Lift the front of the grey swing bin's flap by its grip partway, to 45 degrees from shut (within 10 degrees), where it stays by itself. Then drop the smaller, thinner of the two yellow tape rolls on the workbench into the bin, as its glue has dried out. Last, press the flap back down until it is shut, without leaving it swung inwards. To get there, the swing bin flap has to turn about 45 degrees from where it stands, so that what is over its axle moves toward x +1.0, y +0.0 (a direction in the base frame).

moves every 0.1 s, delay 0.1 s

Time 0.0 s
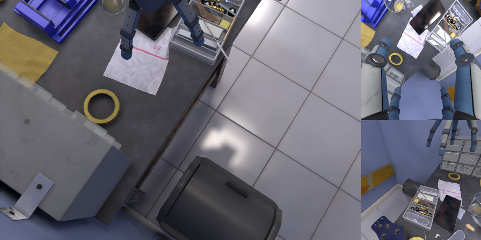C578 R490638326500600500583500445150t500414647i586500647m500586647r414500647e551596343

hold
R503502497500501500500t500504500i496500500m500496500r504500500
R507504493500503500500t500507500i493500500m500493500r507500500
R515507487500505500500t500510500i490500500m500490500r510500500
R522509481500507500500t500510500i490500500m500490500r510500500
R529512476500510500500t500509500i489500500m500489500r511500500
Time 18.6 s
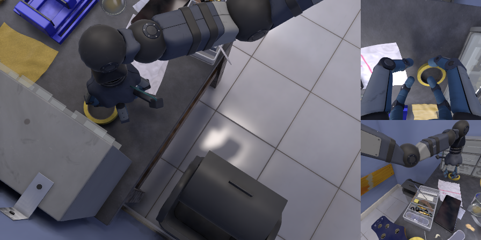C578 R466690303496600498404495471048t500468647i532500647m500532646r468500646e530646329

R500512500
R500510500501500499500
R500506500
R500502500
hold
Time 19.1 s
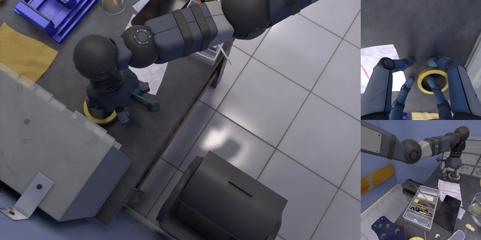C578 R466695303499600500404499471049t500467647i532500646m500532646r468500646e528642328

Rt500502500i499500500m500499500r501500500
Rt500505500i495500500m500496500r504500500
hold
Rt500505500m500496500r504500500
Rt500505500i495500500m500496500r504500500
Rt500505500i495500500m500496500r504500500
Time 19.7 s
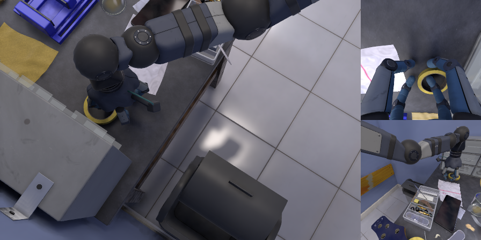C578 R467695303500600500404500471040t500472646i528500646m500529646r471500646e528643328

Rt500505500m500496500r504500500
Rt500505500i495500500m500496500r504500500
Rt500505500i495500500m500496500r504500500
Rt500505500m500496500r504500500
Rt500505500i495500500m500495500r504500500
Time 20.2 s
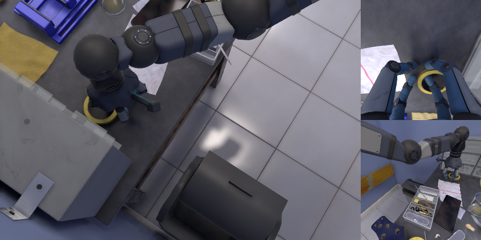C578 R467695303500600500404500471028t500479646i522500646m500524646r476500646e528643328

Rt500505500i495500500m500495500r504500500
Rt500505500i495500500m500495500r504500500
Rt500505500i495500500m500501500r505500500
Rt500505500i495501500m500501500r505501500
Rt500505500i494501500r506501500
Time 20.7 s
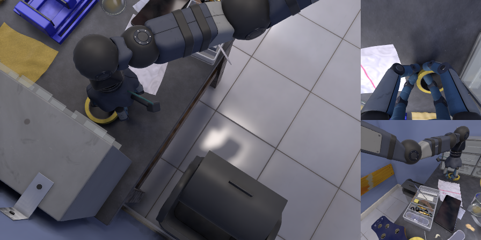C578 R466695303499600500404499471016t500487647i517499647m500519647r481499647e528643328

Rt500505500i494501500r506501500
Rt500505500i494501500r506501500
Rt500505500i494501500r506500500
Ri493500499r506500499
Ri493500499r507500499
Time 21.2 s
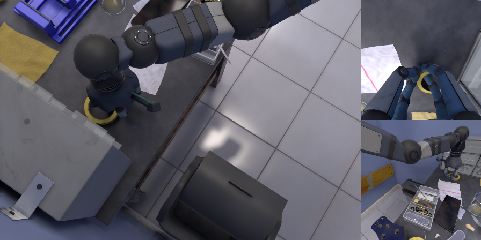C578 R466695303499600500404499471013t500493647i511500648m500522647r487500648e528643328

Ri495500498m500498499
Rt500506497i492500496m500493497r508500496
Ri492500495
Ri492500495m500492497
Rt500506497i492500496r507500496
R501499502t500511494i485500492m500486494r514500492
R504494504499501501500t500517490i476500486m500478489r522500486
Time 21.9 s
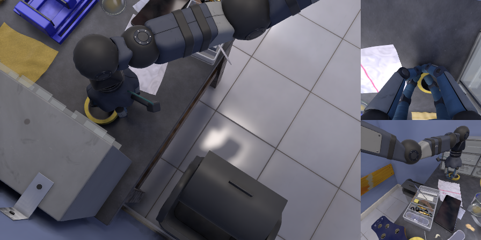C578 R466695303499600500404499471011t500494648i510500648m500521647r490500648e528643328

R507488504498499504500t500519488i473499482m500475486r526500483
R511485502497495508500i473499483m500475487
R513486499497492511500t500517489i474499483m500476487
R514489497497491512500
R513491495496490512500
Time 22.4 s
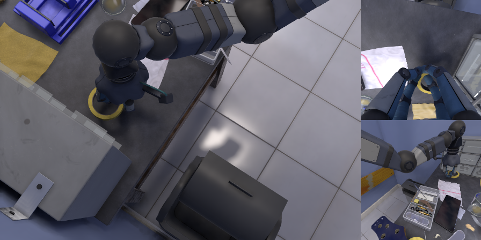C578 R470689304489599495407488466007t500496647i509501647m500519646r491501647e534653331

R513492495496490512500
R513492495497490513500t500511493i481499489m500483492r517500490
R512492494498490513500t500504497i491500495m500493497r507500496
R511493495498491511500t500503498i494500497m500495498r505500497
R508495496498493509500
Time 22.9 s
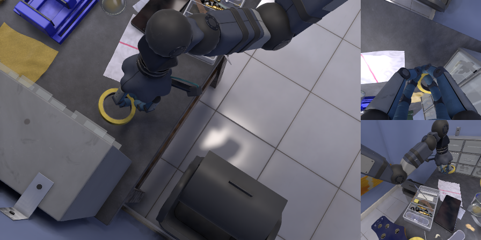C578 R477684301468593485420465451008t500495647i509501648m500520647r490500647e546665333

R505497498498496506500r505501497
R502498499t500504497i494501496
hold
Ri494501497
Rt500503498
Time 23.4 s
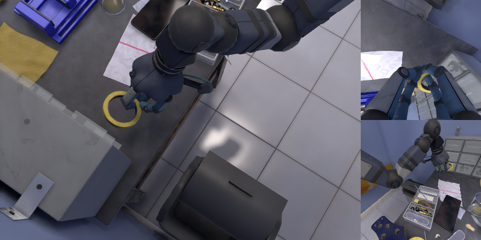C578 R479682300460590480427456447010t500495646i510501647m500521647r490501647e550669334

R501500499501499500500i495501497
R504501496501496502500r504501498
R508502493501492503500
R512502490502488505500
R514502487504485506500r504502498
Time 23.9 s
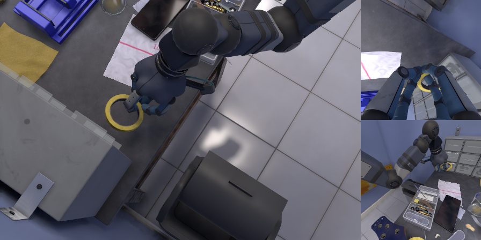C578 R481683298460589479432455442011t500494646i510501647m500521647r489501647e552670334

R516502485504483506500t500503498i495502498
R516502484504483506500
R516502485504483507500
R517503485504483507500
R518504485504484507500i496502498
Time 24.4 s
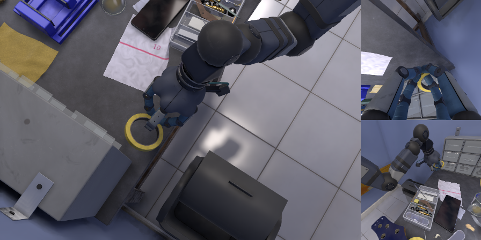C578 R489684291456586473458454422011t500494646i510501647m500521647r489501647e559674334

R519505485504484507500
R521507486503484508500r503502498
R524510486502484508500t500502498
R530516488502484508500
R535521489501485507500
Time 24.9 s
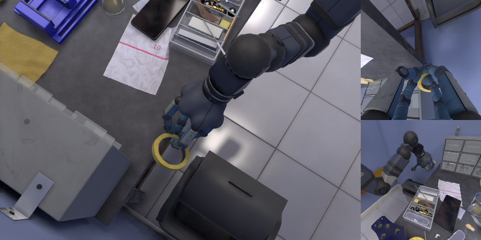C578 R500687283454581465489455411011t500494646i510501647m500521647r489501647e569679336

R540528492499487506500
R541531495498490505500
R532526498498493503500
R522518498498495502500
R516514497498497501500
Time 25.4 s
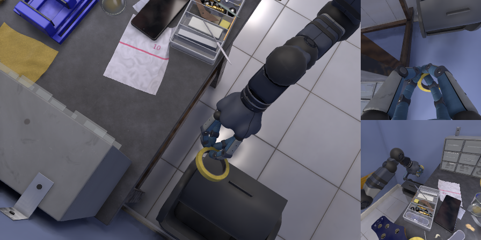C578 R519700279454576454513455412011t500494645i510501647m500521647r489501646e589686349

R516514498498497501500
R516514499498497502500i497503498
R522523499498495502500
R530535501497494502500
R534543503496494502500
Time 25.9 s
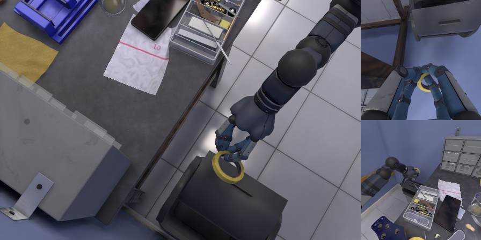C578 R528709278455573449520453414011t500494645i510501647m500521647r489501646e598687358

R533546505496494502500
R527548507496495502500
R523550509496496501500
R520552511496497501500
R518552511497498502500
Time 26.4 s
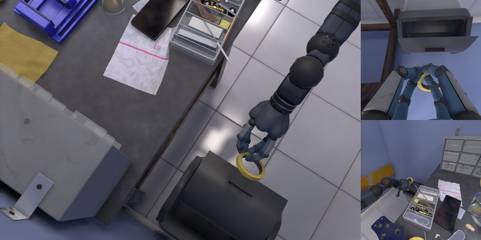C578 R543734281458568440530448420011t500494645i510501647m500521647r489501646e609684373

R515553510497498502500
R511554508497498502500
R506554503496499502500
R501553498496500502500
R495545491496500502500
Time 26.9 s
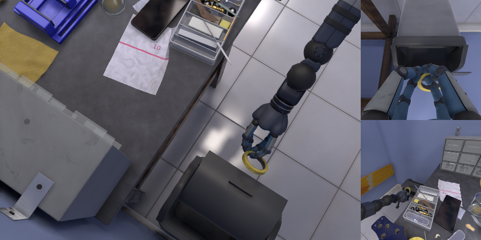C578 R550762286457563435535445424011t500494645i510501647m500521647r489501646e607685372

R491535486t500502498r502502498
R487522481499500501500
R485511478
R484505476t500502499
R484503476
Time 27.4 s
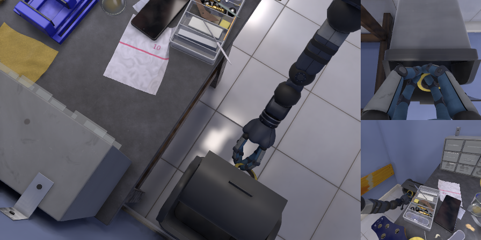C578 R545778277455558432536442427011t500494645i510501647m500521647r489501646e594686352

R486502479
R489502484
R493501491i497503498
R497500496
hold
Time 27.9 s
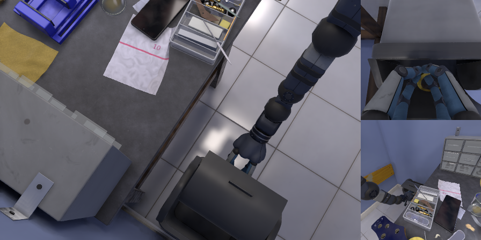C578 R538779267455558432536442427011t500494645i510501647m500521647r489501646e584683336

hold
Ri497503499r503502499
hold
hold
hold
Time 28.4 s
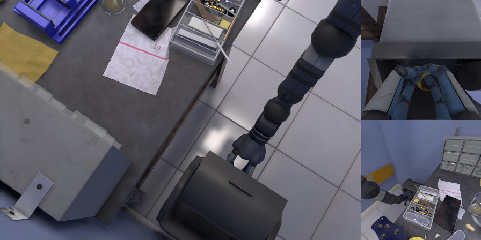C578 R538779267456559432536443427011t500494645i510501647m500521647r489501646e583683336

Rt500498500i501503500m500495498r499502500
Rt500486501i512503501m500500499r489502501
Rt500477501i521503501m500505499r481502501
Rt500478501i521502501m500506500r481502501
Rt500487500i517500500m500506500r485500501
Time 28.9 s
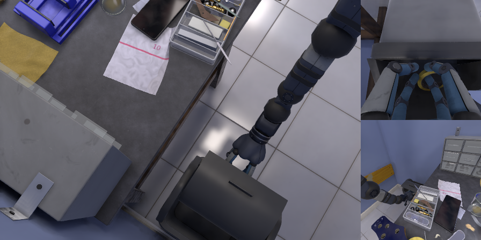C578 R538779267456559432536443427030t500478646i522503647m500524646r478502647e583683336

Ri507498499m500504500r494499500
Rt500499500i500498499m500501500r499499500
Rt500501501r502499500
Ri497499500r502499500
hold
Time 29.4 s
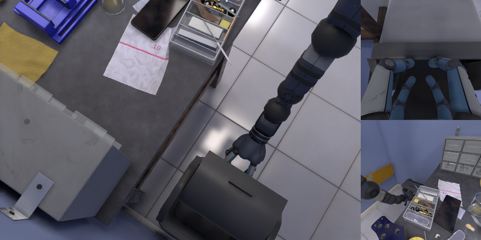C578 R538779267456559432536443427042t500470646i531502647m500528647r470501647e583683336

Rt500501500i498499500r501499500
hold
hold
R504499506t500502500i498499500m500498500r503500500
R509497513501500499500t500506500i494499500m500494500r507500500
R516493524502500498500t500509500i491499500m500491500r510500500
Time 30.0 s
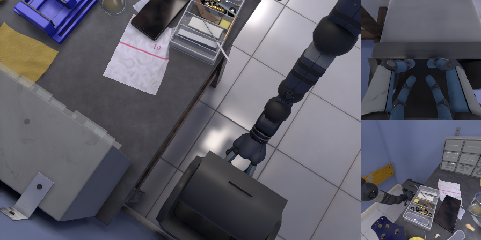C578 R539779269456559432536443426039t500472647i528501647m500527647r472500647e585684338

R519487528502500498500t500511500i489500500m500489500r512500500
R516474523503500498500t500505500i492500500m500494500r507500500
R510462514504500498500t500505500i494500500m500494500r506500499
R503453504505500497500t500502499i497500499m500497499r504500498
R498448498505500497500t500507497i491500496m500490496r510500495
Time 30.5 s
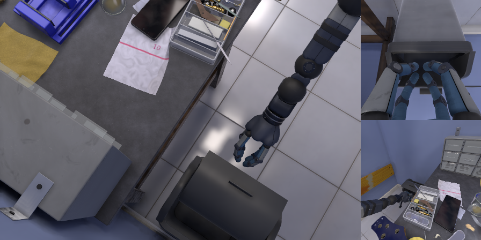C578 R547766280459566437533446422018t500483647i517500647m500517647r484500647e602686364

R491453488504500497500t500502500i498500500m500499500r501500500
R484466477504500497500t500503499i494500498m500494498r505500498
R480482470504500498500t500507497i489500494m500489494r510500495
R481496471503500498500t500499501i502500501m500502501r497500502
R488509483m500505502
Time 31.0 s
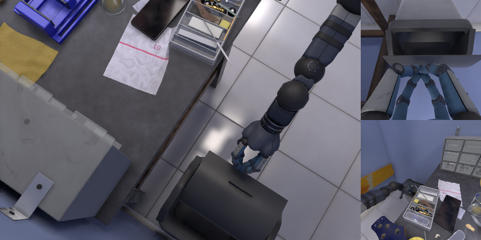C578 R541749271462573443531451418004t500489644i509500643m500509644r491500644e601686363

R495518494500500500500r494500503
R501523502498500502500
R503524504497500502500
R503525504496500502500
R501525502496500503500
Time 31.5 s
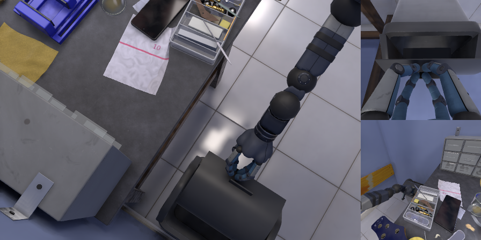C578 R539760269462571441531450419013t500486647i515500646m500514646r485500647e597687357

R501525501496500503500
R500524499497500502500
R498523498497500502500
R497521496497500502500
R498518497497500502500
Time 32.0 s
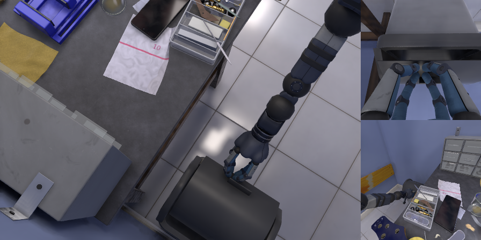C578 R539773269458565437533446423013t500485647i515500646m500514646r485500647e593686351

R498514497
R499509498499500501500
hold
hold
R499502499
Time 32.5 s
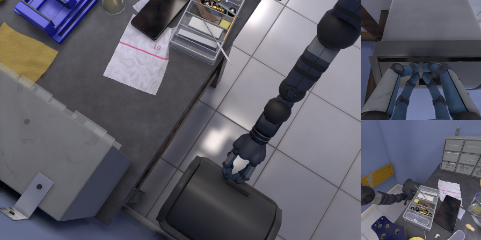C578 R539777268457562435535445424013t500485647i515500646m500514646r485500647e588685342

R499504498
R498504498
R498504498
hold
hold
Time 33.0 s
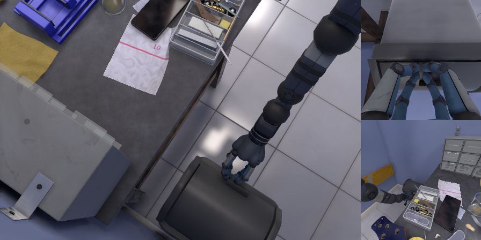C578 R538779267457562435535445424012t500485647i515500646m500514646r485500647e585684338

hold
hold
Rm499502501
R502499502
R505496508
R511491516m498502501
